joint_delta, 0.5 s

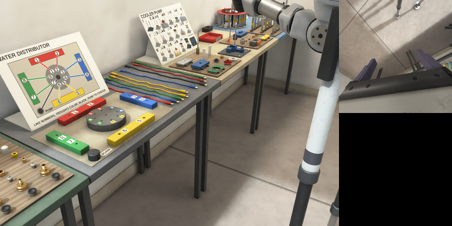R joints -7 96 59 132 -117 -108 -131, 395 -262 344, 0 0 -100, 0 100 0, 110. Torso joints 681. Base. Camera -336 913 641, 75 -46 -47, -53 -85 -2

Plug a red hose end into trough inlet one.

R500500500500500500500500 B607466572
